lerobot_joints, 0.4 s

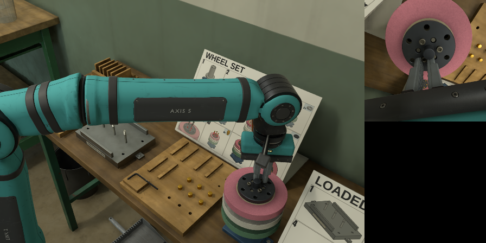R joints 57 2 93 0 85 -78, 398 -520 1007, 0 0 -100, -35 94 -1, 9. Base. Camera -211 -608 1644, 70 34 -62, 44 -90 0
{"j1.pos": 57.0, "j2.pos": 2.0, "j3.pos": 92.7, "j4.pos": 0.1, "j5.pos": 84.9, "j6.pos": -77.5, "grip.pos": 9, "forward.pos": 0.0, "left.pos": 0.0, "turn_left.pos": 0.0}

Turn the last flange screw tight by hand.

{"j1.pos": 57.4, "j2.pos": 2.3, "j3.pos": 92.2, "j4.pos": 0.4, "j5.pos": 85.0, "j6.pos": -30.1, "grip.pos": 6, "forward.pos": 0.1, "left.pos": 0.2, "turn_left.pos": 0.0}
